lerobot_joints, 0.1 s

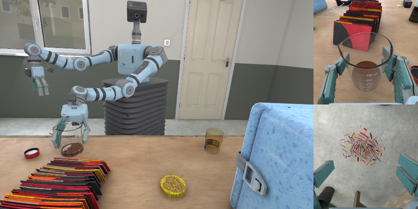R joints 70 0 45 0 -115 0, 553 -212 82, 0 0 -100, 0 100 0, 120. L joints 50 -5 47 -63 -65 -111, 640 348 51, 52 75 -40, 82 -57 0, 71. Torso joints 202. Camera 838 848 332, -75 -59 -30, -63 77 5
{"right_j1.pos": 69.9, "right_j2.pos": 0.0, "right_j3.pos": 45.1, "right_j4.pos": 0.0, "right_j5.pos": -115.1, "right_j6.pos": 0.0, "right_grip.pos": 100, "left_j1.pos": 49.7, "left_j2.pos": -4.5, "left_j3.pos": 47.0, "left_j4.pos": -62.5, "left_j5.pos": -64.8, "left_j6.pos": -110.7, "left_grip.pos": 59, "t1.pos": 202.3}

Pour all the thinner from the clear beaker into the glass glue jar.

{"right_j1.pos": 69.9, "right_j2.pos": 0.0, "right_j3.pos": 45.1, "right_j4.pos": 0.0, "right_j5.pos": -115.1, "right_j6.pos": 0.0, "right_grip.pos": 100, "left_j1.pos": 49.8, "left_j2.pos": -4.5, "left_j3.pos": 46.8, "left_j4.pos": -62.6, "left_j5.pos": -64.8, "left_j6.pos": -110.6, "left_grip.pos": 51, "t1.pos": 202.3}
